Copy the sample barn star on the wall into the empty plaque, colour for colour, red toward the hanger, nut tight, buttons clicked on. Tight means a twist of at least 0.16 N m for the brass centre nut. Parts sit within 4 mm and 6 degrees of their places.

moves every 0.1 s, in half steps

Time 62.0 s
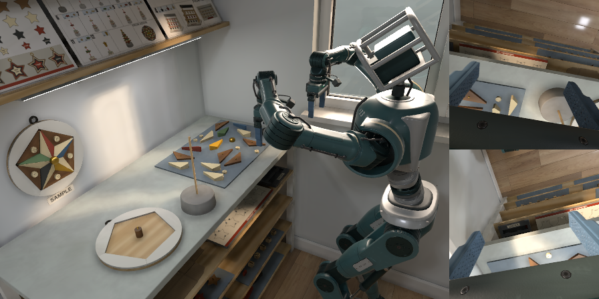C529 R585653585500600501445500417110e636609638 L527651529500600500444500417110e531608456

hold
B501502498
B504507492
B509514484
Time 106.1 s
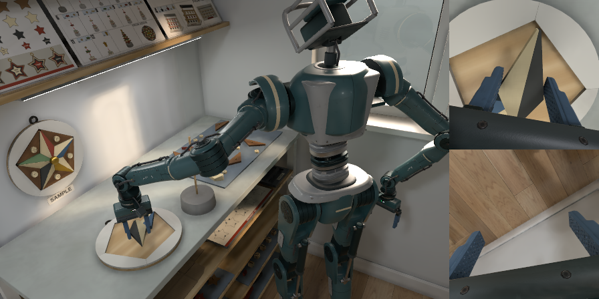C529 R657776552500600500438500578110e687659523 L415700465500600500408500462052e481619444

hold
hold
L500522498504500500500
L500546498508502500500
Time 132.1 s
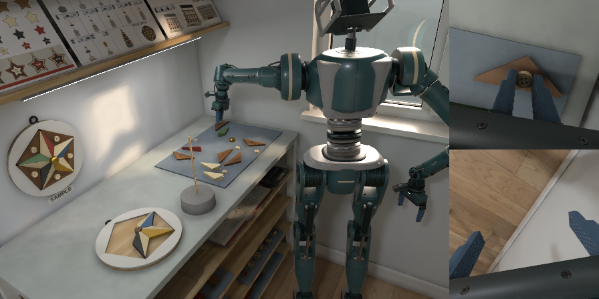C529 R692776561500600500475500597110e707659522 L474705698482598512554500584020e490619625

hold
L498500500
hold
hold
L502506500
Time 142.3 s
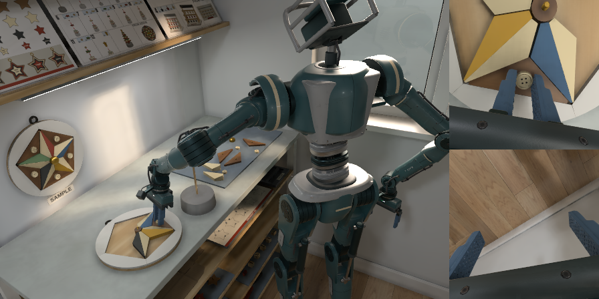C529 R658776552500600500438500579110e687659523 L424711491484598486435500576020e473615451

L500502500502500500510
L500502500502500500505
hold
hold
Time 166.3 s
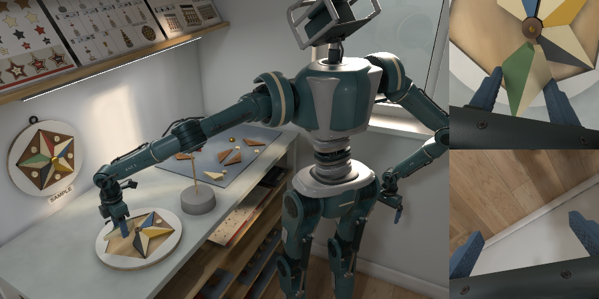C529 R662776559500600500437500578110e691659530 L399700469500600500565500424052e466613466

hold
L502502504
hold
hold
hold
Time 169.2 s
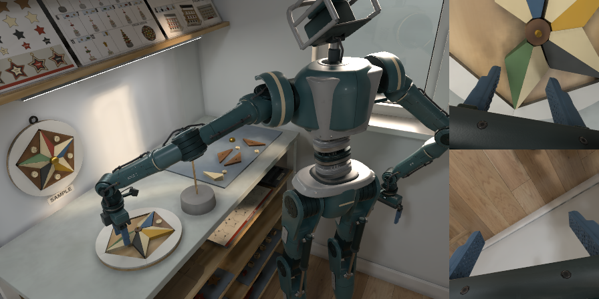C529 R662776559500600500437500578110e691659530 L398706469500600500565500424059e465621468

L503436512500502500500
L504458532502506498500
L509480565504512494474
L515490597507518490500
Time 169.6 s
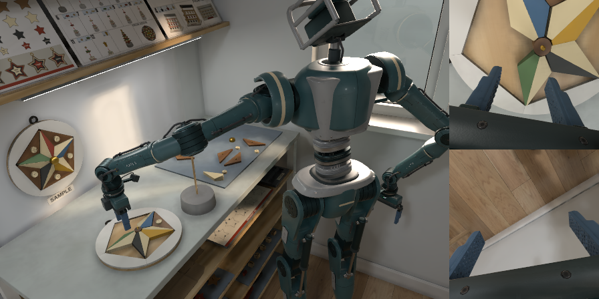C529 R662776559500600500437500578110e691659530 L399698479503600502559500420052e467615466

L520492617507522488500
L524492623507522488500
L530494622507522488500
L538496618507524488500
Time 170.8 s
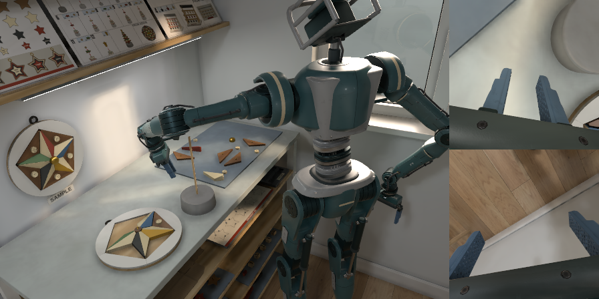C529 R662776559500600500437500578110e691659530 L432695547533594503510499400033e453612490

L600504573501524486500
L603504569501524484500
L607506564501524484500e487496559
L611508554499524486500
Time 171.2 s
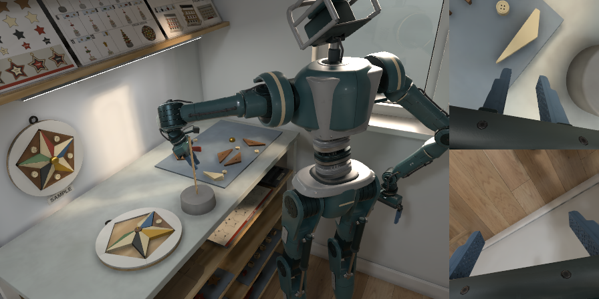C529 R662776559500600500437500578110e691659530 L455696563543590496491499400033e450612502

L614508548499522488500
L616510542499522486500
L598514535499518488500
L571524526498512492500
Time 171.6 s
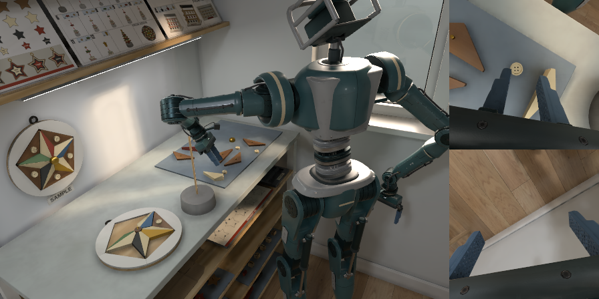C529 R662776559500600500437500578110e691659530 L480699572550586486474499403033e449612516

L541522514500508496500
L516512507
L502502502
hold
hold
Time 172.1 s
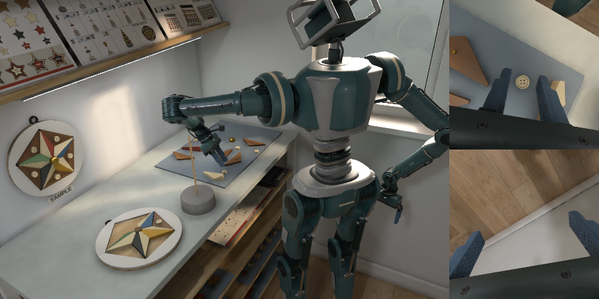C529 R662776559500600500437500578110e691659530 L484702574550585485472500404033e449614520

L500518498
L500534496500500498500e501504514
L500540494
L500536498
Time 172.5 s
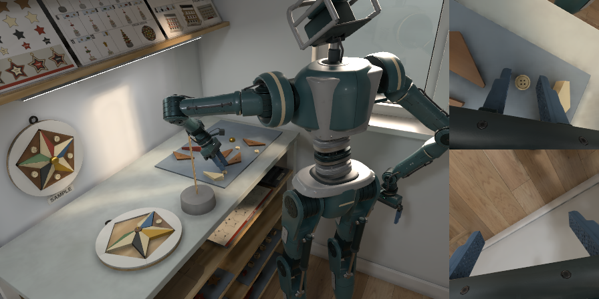C529 R662776559500600500437500578110e691659530 L484707573551585485472500404033e449615523

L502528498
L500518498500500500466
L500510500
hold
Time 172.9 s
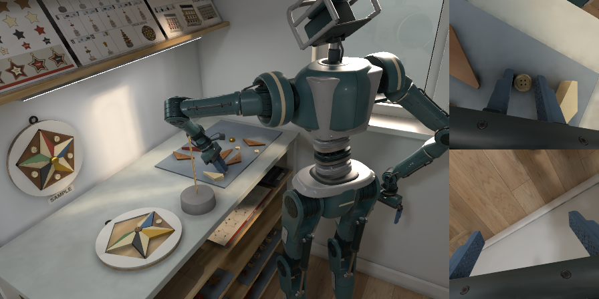C529 R662776559500600500437500578110e691659530 L484712573551585485472500404024e450617525

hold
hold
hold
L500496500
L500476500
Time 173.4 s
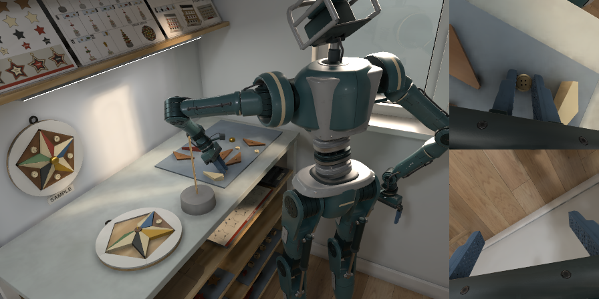C529 R662776559500600500437500578110e691659530 L484712573551585485472500404020e450617525

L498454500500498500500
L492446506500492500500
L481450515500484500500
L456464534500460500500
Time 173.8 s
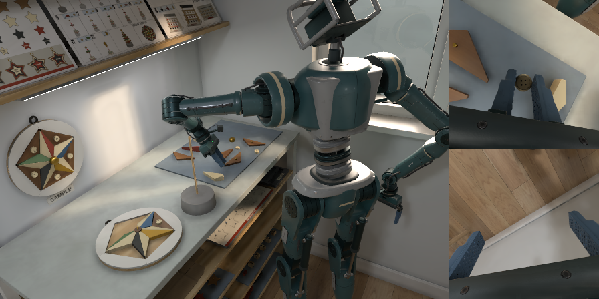C529 R662776559500600500437500578110e691659530 L482701575552585488478500402021e449614519

L431478551500434500500
L415482562500420500500e499492480
L408484567500414500500
L408488571500412502500
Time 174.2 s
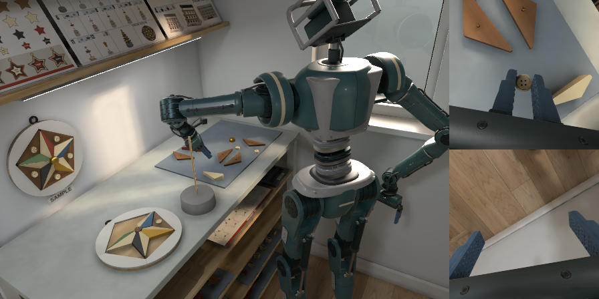C529 R662776559500600500437500578110e691659530 L465697587551584517533500406020e449612515

L406496569500412502500
L406504571502412502500
L406514571502412502500
L408518569502412502500
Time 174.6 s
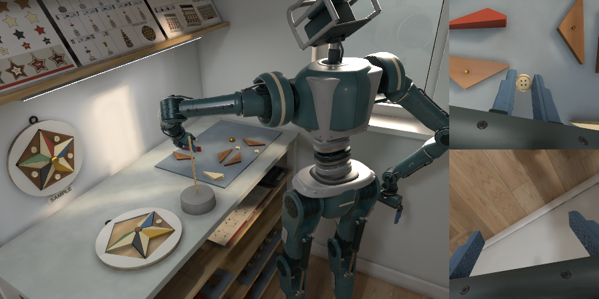C529 R662776559500600500437500578110e691659530 L444697602529585545584500446020e449613517

L415522566500416502500
L433530553500434502500
L456534536502458502500
L479526517502478502500
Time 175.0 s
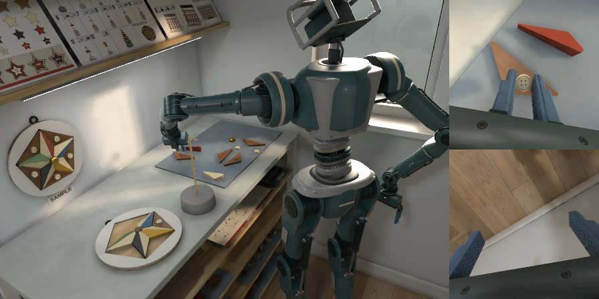C529 R662776559500600500437500578110e691659530 L430703614504585553600500492020e450615526

hold
hold
hold
L500500500
hold
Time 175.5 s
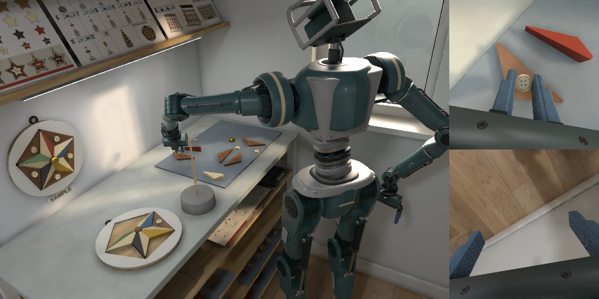C529 R662776559500600500437500578110e691659530 L429704614502584554600501495020e450615528

L500504500
L502512500
L502516502
L500516502
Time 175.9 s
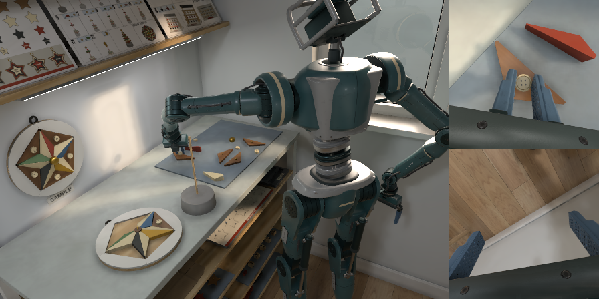C529 R662776559500600500437500578110e691659530 L429706614502584553600500495020e450616528

L500514500
L500512500
L500512498
L500512500
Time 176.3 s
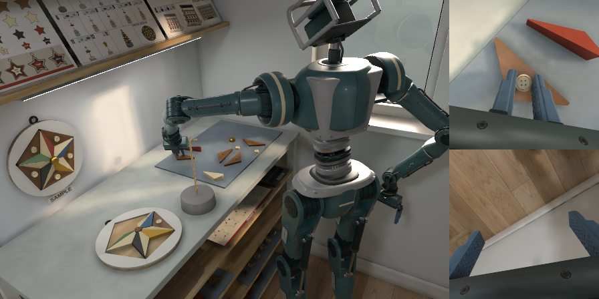C529 R662776559500600500437500578110e691659530 L429709614502584554600501495020e450618529

L500512500
L500516500
L500518500
L500516500
hold
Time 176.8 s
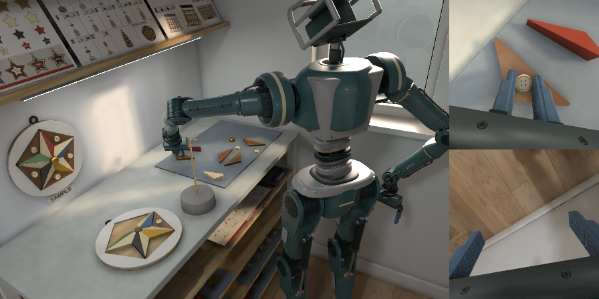C529 R662776559499600500437500578110e691659530 L429709614502584554600500495020e451619529

hold
hold
L500508500
L500498500
L500482500
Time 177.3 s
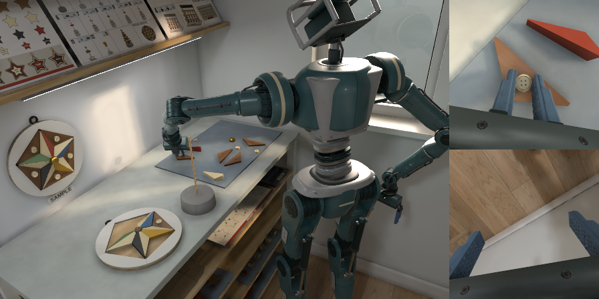C529 R662776559500600500437500578110e691659530 L429709614502584553600500495020e450619529

L500462500
L500440500
L498430496498502500500
L495446478498512498500
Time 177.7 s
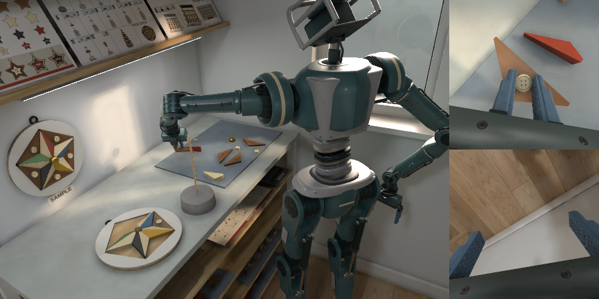C529 R662776559500600500437500578110e691659530 L429698614502585553600501495020e449612525

L492470452500524498500
L486488419500540500500
L481492393500554500500
L480492379500562498500
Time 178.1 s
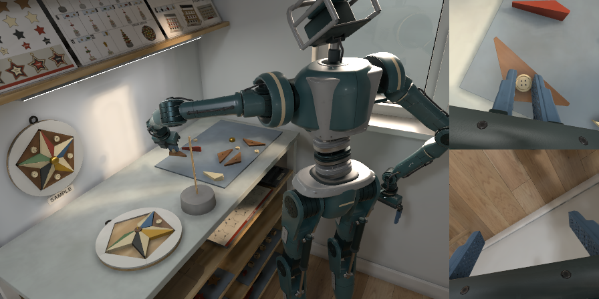C529 R662776559500600500437500578110e691659530 L426693594520585549592500462020e449613512

L482492377500564498500
L482494377498564500500
L480496377498564500500
L480498375498564498500
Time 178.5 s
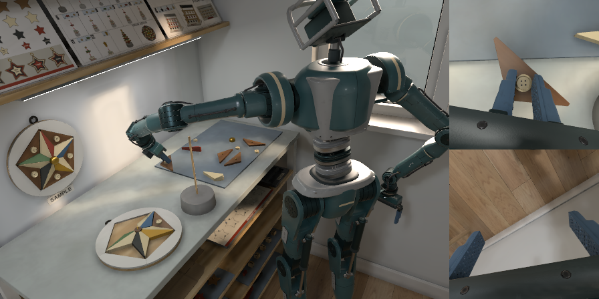C529 R662776559500600500437500578110e691659530 L422692568540585535564501423020e450614503

L480498377498564498500
L480500377498564498500
L480502377498564498500
L480502375498566500500
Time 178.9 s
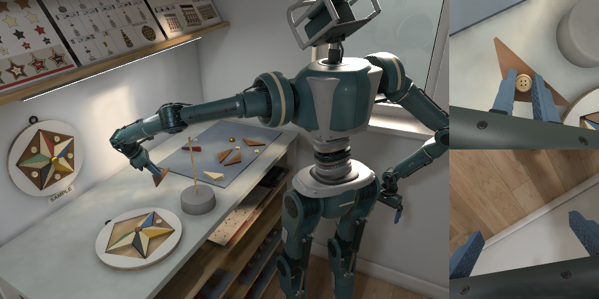C529 R662776559500600500437500578110e691659530 L418691541552584513522501402020e450615503

L480502375498566500500e500498504
L480502377498564500500
L478502379498564500500
L479504373498564500500
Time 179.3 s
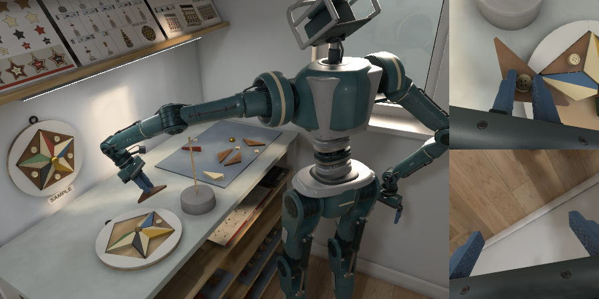C529 R662776559500600500437500578110e691659530 L414692518552585490480501402020e450615502

L480504375498564500500
L480506377498564500500
L478506379498564500500
L478508379500564500500
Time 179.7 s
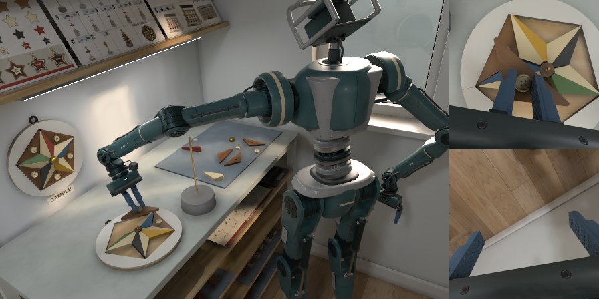C529 R662776559500600500437500578110e691659530 L409694488540585465433500426020e452613493

L480508379500564500500
L480508381500562500500
Re500500502 L482508387500560500500e525488443
L486506413500546500500
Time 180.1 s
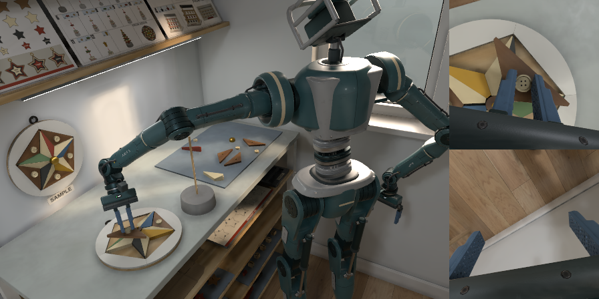C529 R662776559500600500437500578110e691659530 L406696462520585451407500462020e456610481

L491506443500530500500
L495502472498516500500
hold
hold
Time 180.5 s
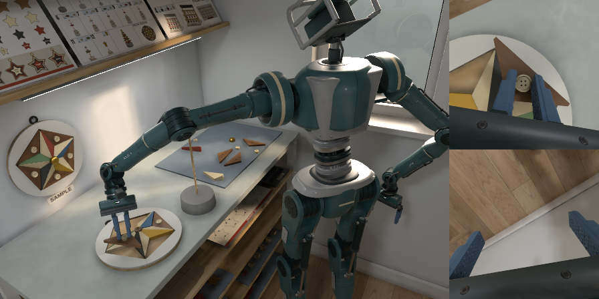C529 R662776559500600500437500578110e691659530 L405696457515584449404500472020e458608477

L500500500
L500504500
L498520500
L496538502
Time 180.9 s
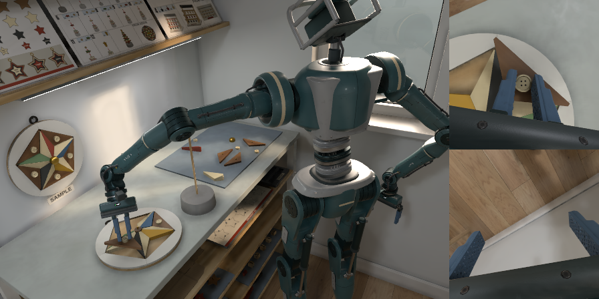C529 R662776559500600500437500578110e691659530 L405699457515584449404500472020e458609479

L496542502
L498536500
L500524498
L500516500
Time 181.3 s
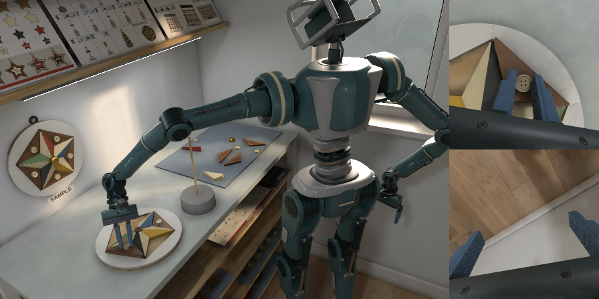C529 R662776559500600500437500578110e691659530 L404706457515584449404500472020e454612486

L502510502
L502508504
L502506502
L500506502
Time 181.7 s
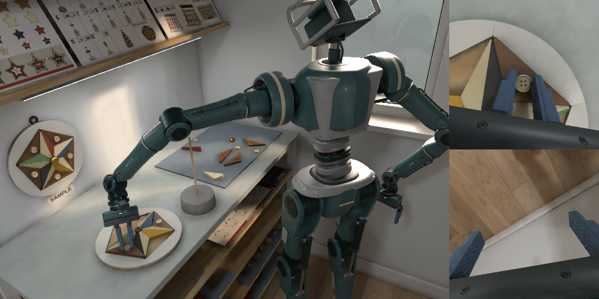C529 R662776559500600500437500578110e691659530 L404708458515584449404500472020e454613488

L500508500
L500510500
L500508500
L500508500502498500500
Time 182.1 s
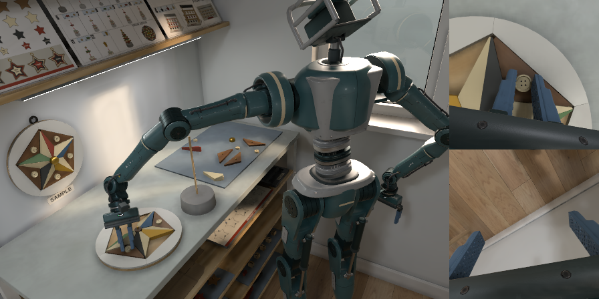C529 R662776559500600500437500578110e691659530 L404710458515585449404500471020e453614491

hold
hold
hold
R500494500 L502504500500500500510
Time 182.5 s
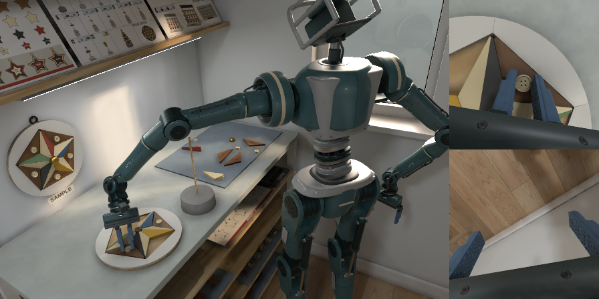C529 R662776559499600500437500578110e691659530 L404710458515585449404500471020e453615492

L502504500500500500505
L500504500
hold
hold
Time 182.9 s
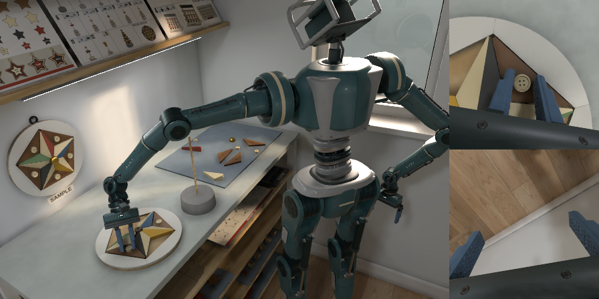C529 R662776559500600500437500578110e691658530 L405710458516585449404500471025e453615492

hold
L500492500
L500470502
L502452504
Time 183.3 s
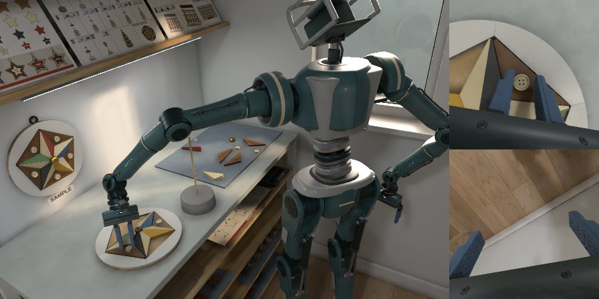C529 R662776559500600500437500578110e691658530 L405706458516585449404500471025e454613487

L501444512502496500500
L502454538506488502515
L508474575510478505500
L513488603512470505500
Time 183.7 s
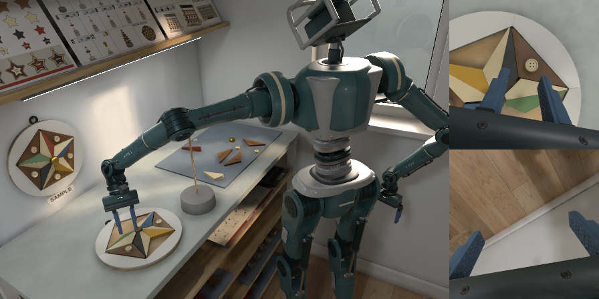C529 R662776559500600500437500578110e691658530 L406697469519588456408500460040e457609479

L514490617514466507500
L516492623516464509500
L516494625516464509500
L516494625515464511500
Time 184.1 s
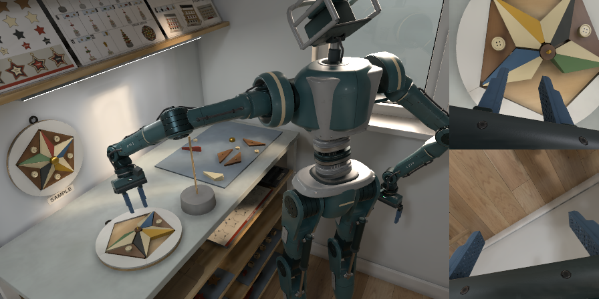C529 R662776559500600500437500578110e691658530 L409695496523593472422500437040e456610482

L516496625515464513500
L516500625513464513500
L516502625513464513500
L516504625513464515500
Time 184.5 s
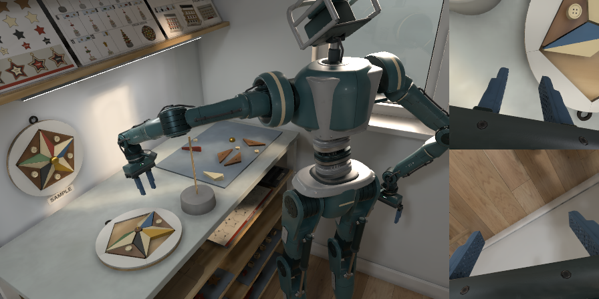C529 R662776559500600500437500578110e691658530 L412695523519597487442500419040e454610486

L516504623511464515500
L516506623509464514500
L514508623509464516500
L516510625509464516500
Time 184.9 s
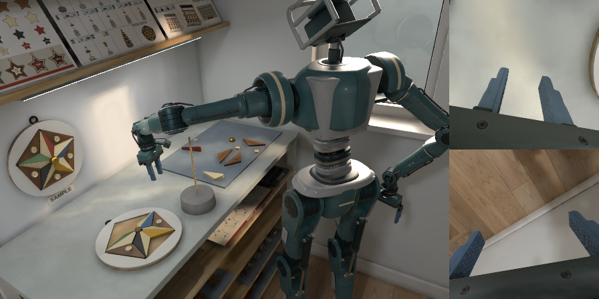C529 R662776559500600500437500578110e691658530 L415696550510599497466500406040e451612495

L516512623507464516500
L513522603505470514500
L510534575503478512500
L506532542502486508500e496506542
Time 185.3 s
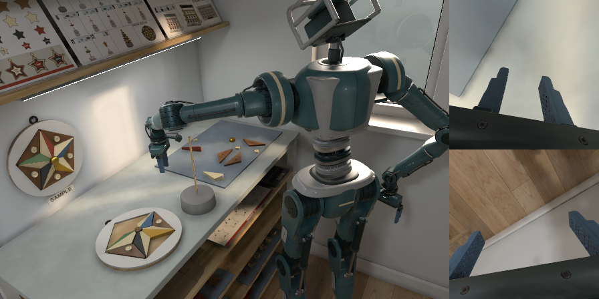C529 R662776559500600500437500578110e691658530 L418702570500600500485500401040e449615508

L501516516
hold
hold
hold
hold
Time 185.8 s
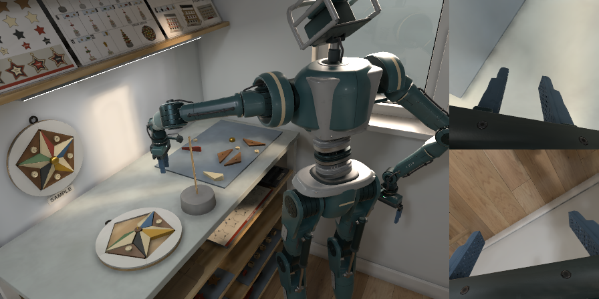C529 R662776559500600500437500578110e691658530 L418703571499600501486501401040e449615511

B501499499
B506495493
B515487482
B524479470
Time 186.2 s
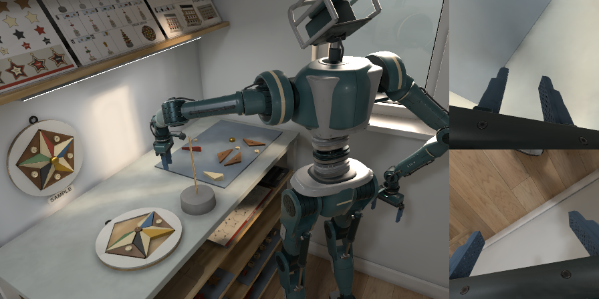C529 R665775561500600500440500580110e693658531 L421703581500600501483501402040e450615517

R500502502 L504500506 B531473461
B534469456
B534469457
B530473463
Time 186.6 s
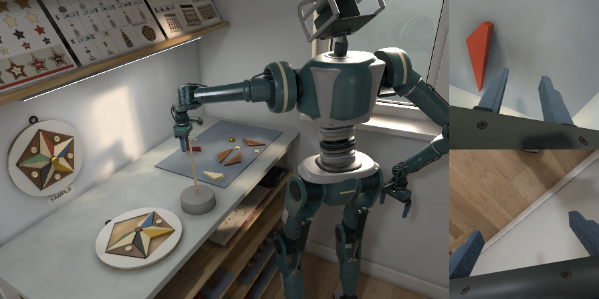C529 R677776568500600500451500587110e701658534 L439703620500600501470500405040e458615552

B522480472
B512489483
hold
hold
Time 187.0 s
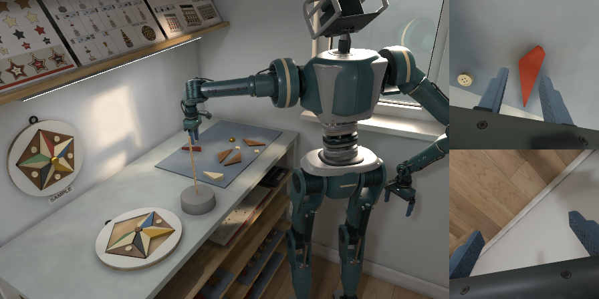C529 R682776570499600500455500589110e705658536 L446703632499600500466500406040e464615567

hold
hold
hold
hold
hold
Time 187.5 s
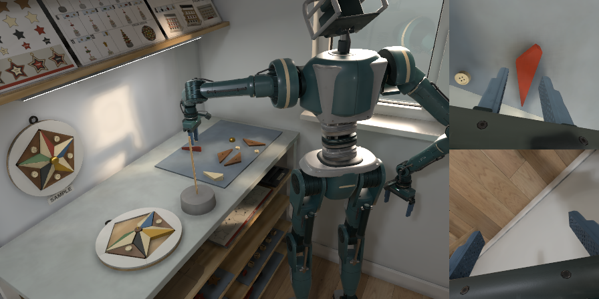C529 R682776570500600500454500589110e705658535 L445703631500600501466501406040e464615566

L506522498500502500500
L510546497498504500500
L508550496
L502538498500500498494
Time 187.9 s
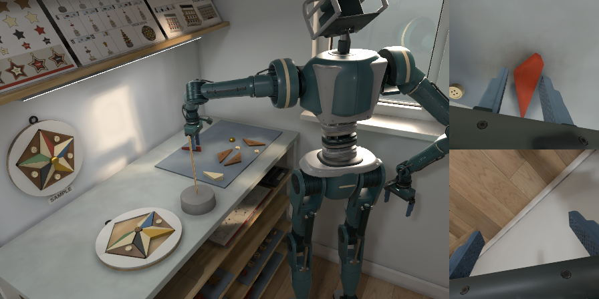C529 R682776570500600500454500589110e705658535 L447710631500600500465500406040e464617569

L500520500
L500504500500500500494
hold
L500500500500500500494
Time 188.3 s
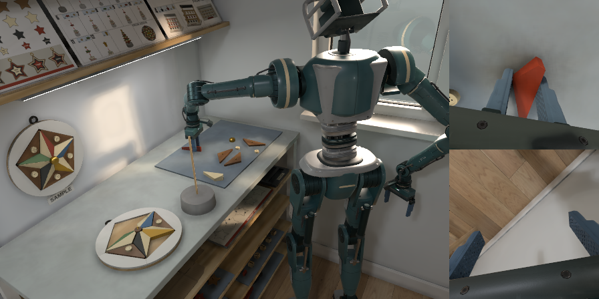C529 R682776570500600500454500589110e705658535 L447713631500600500465500406029e465618570

hold
L500498500500500500494
L500480500
L500458500
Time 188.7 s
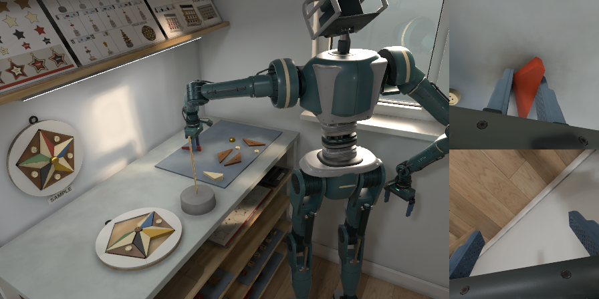C529 R682776570500600500454500589110e705658535 L447711631500600500465500406028e464618569

L502444494
L509444484
L522460459500504500500
L540478432500506500500
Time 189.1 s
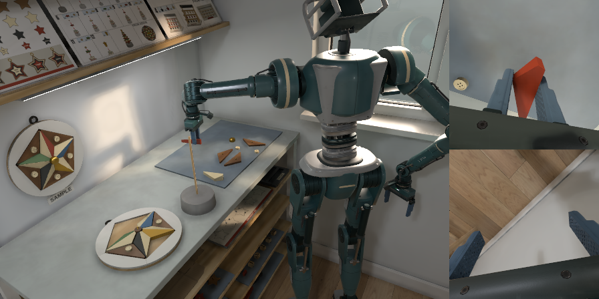C529 R682776570500600500454500589110e705658535 L449701626500600500464500407028e463614560

L551486408500508500500
L557486399500508500500
L559490395500508498500
L559496395498508498500e521484403
